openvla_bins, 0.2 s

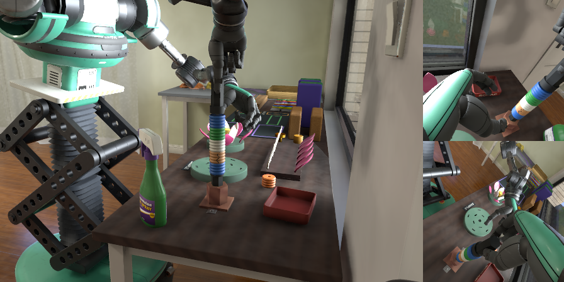R 15 -119 747, -3 96 27, 0 -27 96, 8, tips 17 32 124, 15 64 125, 7 45 63, -10 43 56, -22 42 51. L 53 -46 871, -32 78 -54, -92 -13 36, 55, tips 15 -12 124, 23 -82 125, 6 -82 125, -10 -40 66, -21 -39 60. Base. Camera 370, 2 -96 -28

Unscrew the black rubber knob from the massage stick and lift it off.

128 128 128 131 52 106 0 127 127 129 128 129 128 128 128 128 128 128 128 128 128 128 128 128 128 128 128 128 148 128 128 128 128 128 128 128 128 128 128 128 128 128 128 128 128 128 128
